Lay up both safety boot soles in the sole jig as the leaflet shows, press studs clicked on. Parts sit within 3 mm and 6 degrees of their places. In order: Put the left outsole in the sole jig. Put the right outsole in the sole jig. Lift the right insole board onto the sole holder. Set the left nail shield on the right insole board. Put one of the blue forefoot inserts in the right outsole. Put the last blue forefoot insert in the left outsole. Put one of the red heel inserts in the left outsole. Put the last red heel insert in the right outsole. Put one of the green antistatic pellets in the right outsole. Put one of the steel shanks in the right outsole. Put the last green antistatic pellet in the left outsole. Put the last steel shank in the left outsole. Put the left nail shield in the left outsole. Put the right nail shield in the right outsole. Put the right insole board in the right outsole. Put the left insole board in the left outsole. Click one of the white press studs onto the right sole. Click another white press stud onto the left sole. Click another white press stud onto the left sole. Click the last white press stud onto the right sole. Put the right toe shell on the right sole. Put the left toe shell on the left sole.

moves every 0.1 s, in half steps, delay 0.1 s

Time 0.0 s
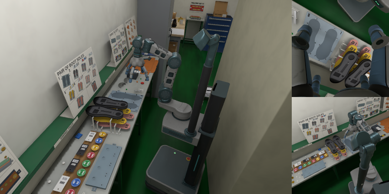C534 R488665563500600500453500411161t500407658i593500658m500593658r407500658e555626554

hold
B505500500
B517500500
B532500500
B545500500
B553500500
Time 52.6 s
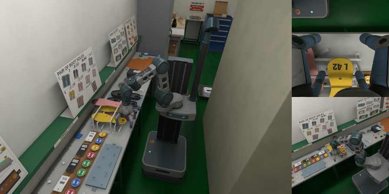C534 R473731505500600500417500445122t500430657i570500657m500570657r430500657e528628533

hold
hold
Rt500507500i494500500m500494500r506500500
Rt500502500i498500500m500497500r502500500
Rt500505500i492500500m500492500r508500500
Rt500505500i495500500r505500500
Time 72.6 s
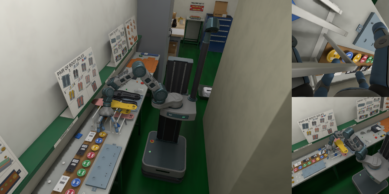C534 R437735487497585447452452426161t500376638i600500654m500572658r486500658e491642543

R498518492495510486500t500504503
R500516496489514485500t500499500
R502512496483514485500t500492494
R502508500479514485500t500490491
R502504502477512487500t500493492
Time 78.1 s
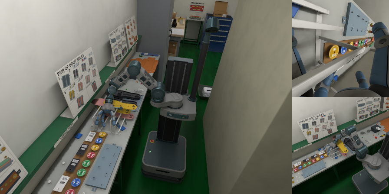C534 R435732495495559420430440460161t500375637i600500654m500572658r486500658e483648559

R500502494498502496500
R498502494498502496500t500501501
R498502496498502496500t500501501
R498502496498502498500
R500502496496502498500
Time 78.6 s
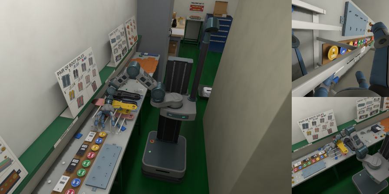C534 R435733493495558419428442463161t500373635i600500654m500572658r486500658e482649559

R500502496496502496500t500504503
R498502498498502496500t500506505
R498502498498502496500t500507505
R500502500498502496500t500506504
R498502500498504496500t500498498
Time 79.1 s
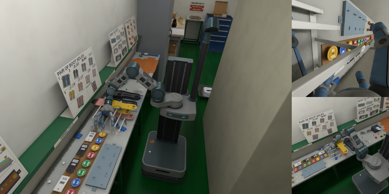C534 R435733492496556417425444465161t500380641i600500654m500572658r486500658e481651559

R498502498t500494495
R500502498498502498500t500493495
R500504498496502496500
R498504500496502496500t500497497
R498502498498502496500t500499499
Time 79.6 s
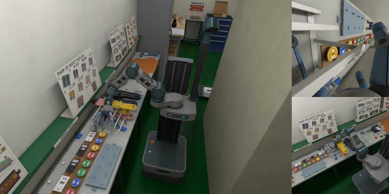C534 R434734492496554416422445468161t500374636i600500654m500572658r486500658e480652560

R498502498498502496500t500501501
R498502498
R498502500498502498500t500501500
R500502498498502498500
R500502498498502498500t500500499
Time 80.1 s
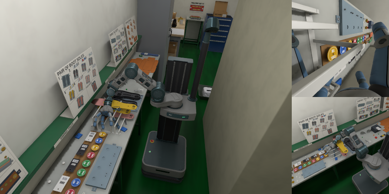C534 R434734492496553415420447470161t500375637i600500654m500572658r486500658e479653560

Rt500497498
Rt500493494
Rt500491491
Rt500494494
Rt500499499
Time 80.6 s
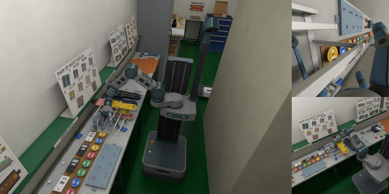C534 R434735492496553415420448471161t500370632i600500654m500572658r486500658e478653560

R500496504500500502500t500504504
R498490508498498504500t500505505
R498484508498494508500
R500480504499492510500
R502478500499494510500
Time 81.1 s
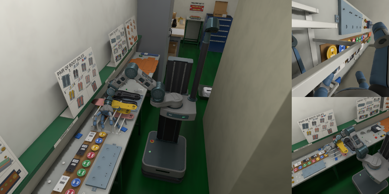C534 R434732493496552415423444470161t500374635i600500654m500572658r486500658e479652561

R500480500499494510500
R498482500499494512500
R496482500499496514500
R492478500499498518500
R488476501499498524500
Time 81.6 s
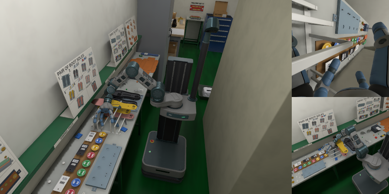C534 R433727493494551414431436467161t500374635i600500654m500572658r486500658e481649562

R486470497502498530500
R486462493504496534500
R490448495500494536500
R494438500496492532500
R496432504496494530500
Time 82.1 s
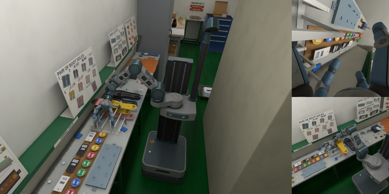C534 R430717492483548414453419464161t500374635i600500654m500572658r486500658e488643560

R496430504497496526500
R506432496503492526500
R515436487509488528500
R519436485509488526500
R513430487507492520500
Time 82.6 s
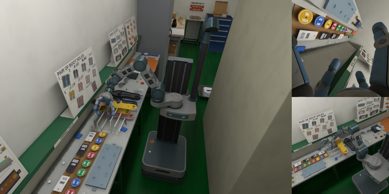C534 R431699491479545413478411459161t500374635i600500654m500572658r486500658e499635558

R504436494507496512500
R498450494504498506500
R498470496
R498488500500500500500
hold
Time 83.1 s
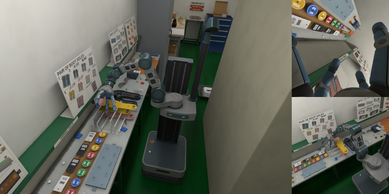C534 R432687490477547415486412455161t500374635i600500654m500572658r486500658e504633557

hold
R515508489508496500500
R535518478520494501500
R566528465536490502500
R590534461546486504500
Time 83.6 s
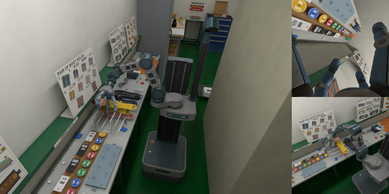C534 R436690487480555419488416447161t500374635i600500654m500572658r486500658e510630552

R607532469552486501500
R613528482554488501500
R616520496552490499500
R616514506548490500500
R609510516542492498500
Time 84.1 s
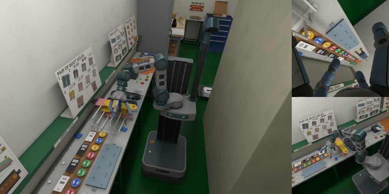C534 R464698483487584448496447415161t500374635i600500654m500572658r486500658e537626543

R599506521536494496500
R573502518528496497500
R547502512518498499500
R522502507
R506500502504500498500
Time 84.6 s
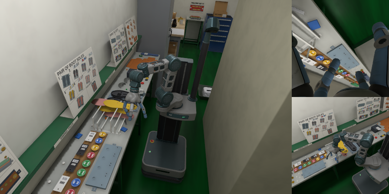C534 R484699487489594469500468405161t500374635i600500654m500572658r486500658e551627543

hold
hold
hold
R491504482492488500500
R482508461484476499500
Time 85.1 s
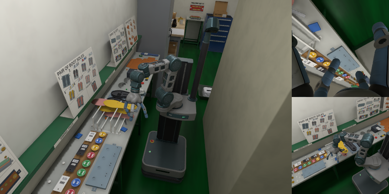C534 R484699487490595469500469405161t500374635i600500654m500572658r486500658e549626542

R475510441472464495500
R477512433466458494500
R480518453470468494500
R485528481482484495500
R492538500488496499500
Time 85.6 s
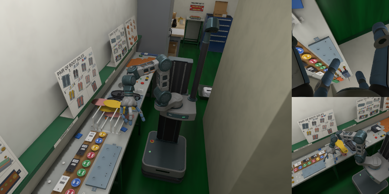C534 R478703474505586449524449417161t500374635i600500654m500572658r486500658e530627540

R496550508
R498556506
R502556502502502502500
R504556500
R504556502502500500500
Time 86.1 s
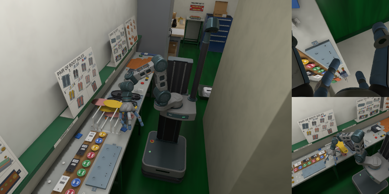C534 R478716474505584446524446419161t500374635i600500654m500572658r486500658e526627539

R498556504500498498500
R494554506500498498500
R492548506500498498500
R490538505
R490528503
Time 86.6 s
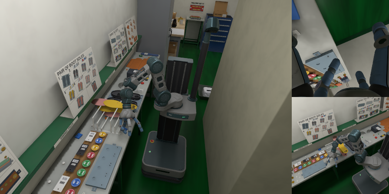C534 R477730475508584446525446420161t500374635i600500654m500572658r486500658e517630537

R496520500
R500514500
R500508500
R500504500
hold
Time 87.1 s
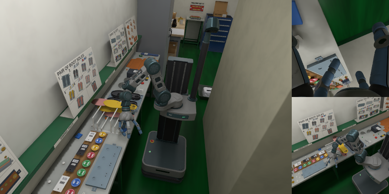C534 R476734476507584446525446419161t500374635i600500654m500572658r486500658e514631536

R500502500498500498500t500501501
R500502500
hold
R502504498
R506506496
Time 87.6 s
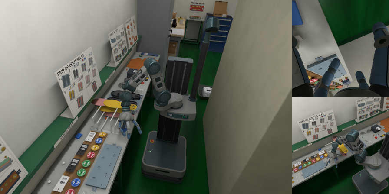C534 R476734476507584447524446419161t500374636i600500654m500572658r486500658e514631536

R512506491496500500500
R521504485494502500500t500502502
R525502477t500503503
R524502469494502498500t500504504
R518504461t500505504
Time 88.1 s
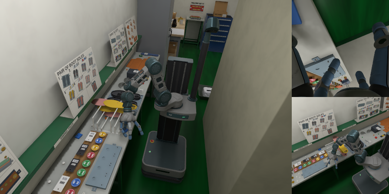C534 R480734472506584446525446419161t500373635i600500654m500572658r486500658e518630534

R514506455498500500500t500507505
R508508452498498502500t500508506
R503508450496498502500t500504503
R497508448494498500500t500498498
R491506448492498498500t500492494
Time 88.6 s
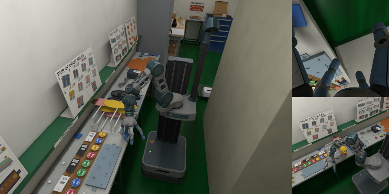C534 R481734461504585448526449418161t500379640i600500654m500572658r486500658e519632527

R488504453t500490491
R486502459492500496500t500492492
R488500469494500494500
R493500478t500502502
R495500488t500509509
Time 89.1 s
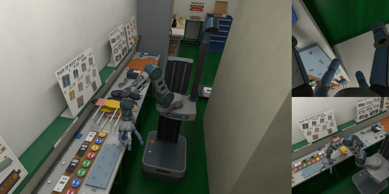C534 R478734451506584446525447419161t500368629i600500654m500572658r486500658e514635522

R500502494496500498500t500510509
Rt500510508
Rt500511508
Rt500506504
Rt500499499
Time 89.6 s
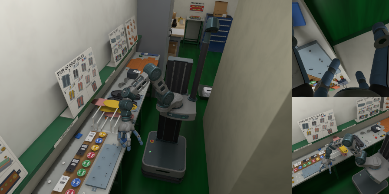C534 R478734451506585447525448419161t500380641i600500654m500572658r486500658e515635521

Rt500491493
R500504498t500509507i487500503m500495500r484500501
R498496502496500498500t500540518i481500503m500489500r469500500
R498484504498502500500m500489500
R498468498t500531510i487500501m500489500
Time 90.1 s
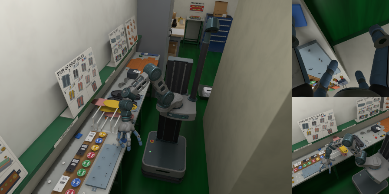C534 R478733450506585447525448419145t500402653i586500657m500566658r467500658e515635522

R496450498t500517502i488500500m500489500
R494438502t500514501i488500500m500488500
R498432502t500513500i489500500m500488500
R502430506t500512500i488500500m500495500
R506428508500498498500t500512500i488500500m500495500
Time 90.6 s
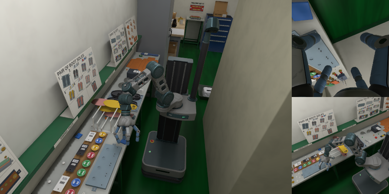C534 R477719451506584446525447419099t500432658i569500658m500550658r455500658e521631527

R506430506502498496500t500512500i489500500m500496500
R504432502502500496500t500512500i488500500
R504446498502500496500t500512500i488500500
R504466500504500498500t500506500i488500500
R497504512512500499500t500505500i495500500
